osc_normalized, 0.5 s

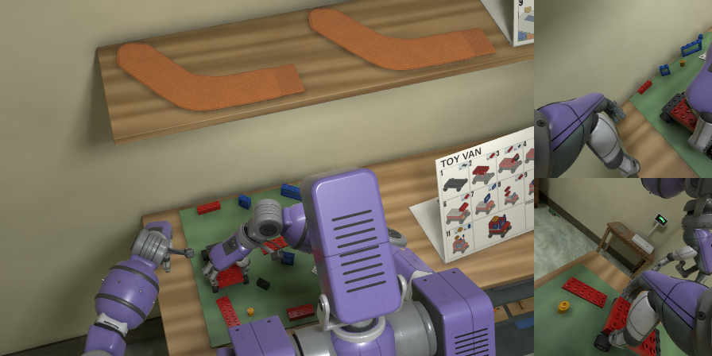R 438 177 841, 2 0 -100, -3 100 0, 57, tips 15 10 124, 23 82 125, 5 82 125, -10 43 56. L 516 312 892, 0 0 -100, -99 17 0, 74, tips 15 -2 124, 24 -92 125, 6 -91 125, -10 -40 66. Base. Camera -371 313 2361, 57 -16 -81, -28 -96 0

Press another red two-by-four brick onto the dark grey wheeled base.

[0.001, 0.002, 0.064, 0.000, 0.000, 0.000, 0.11, 0.000, 0.000, 0.000, 0.000, 0.000, 0.000, 0.000, 0.000, 0.000, 0.000, 0.000, 0.000, 0.000, 0.000, 0.000, 0.000, 0.000, 0.000, -0.55, 0.000, 0.000, 0.000, 0.000, 0.000, 0.000, 0.000, 0.000, 0.000, 0.000, 0.000, 0.000, 0.000, 0.000, 0.000]
